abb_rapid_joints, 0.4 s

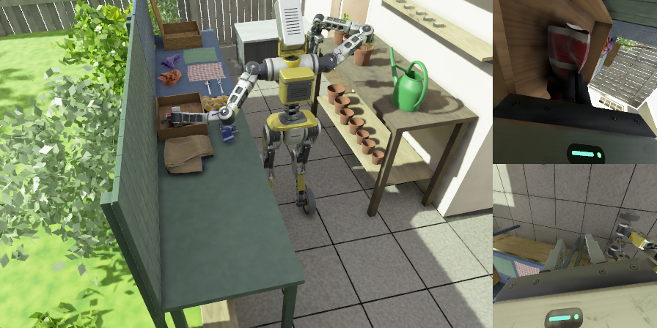R joints 135 63 -111 123 -76 89 -53, 385 -251 1135, 26 -1 -97, -91 -34 -24, 40. L joints 125 146 -108 74 121 -67 8, 138 676 914, 87 1 -50, 50 1 87, 4. Torso joints 439. Base. Camera -1727 569 2112, 74 -12 -66, -19 -98 -3
T_ROB_R: MoveAbsJ [135.3,63.2,-111.2,122.6,-75.8,88.5,-53.2], vmax, fine, tool0;
T_ROB_R: g_MoveTo 40.1;
T_ROB_L: MoveAbsJ [125.2,146.1,-107.9,73.7,121.0,-66.7,8.4], vmax, fine, tool0;
T_ROB_L: g_MoveTo 3.7;
Set_torso [439.4];
Set_base [0.0,0.0,0.0];

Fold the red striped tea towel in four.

T_ROB_L: MoveAbsJ [123.5,145.8,-108.5,73.6,119.6,-66.5,9.3], vmax, fine, tool0;
T_ROB_L: g_MoveTo 6.1;
Set_base [-0.1,0.0,0.0];
